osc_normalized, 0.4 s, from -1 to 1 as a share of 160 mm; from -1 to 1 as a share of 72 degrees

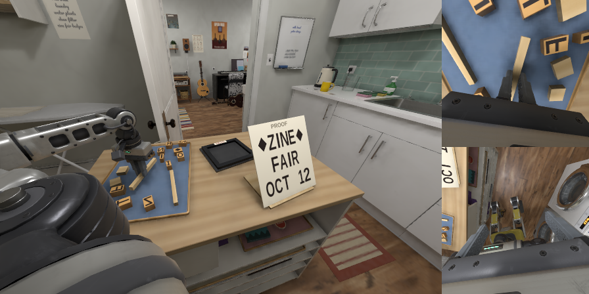R 300 -163 430, 0 0 -100, 0 -100 0, 110. L 190 565 48, 0 0 -100, -63 77 0, 13. Base. Head 45 32. Camera 103 63 414, 60 60 -52, 71 -71 0

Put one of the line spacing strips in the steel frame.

[0.000, 0.000, 0.000, 0.000, 0.000, 0.000, -1.00, 0.301, -0.120, 0.155, 0.004, 0.002, 0.222, 0.85, 0.000, 0.000, 0.000, 0.000, 0.000]
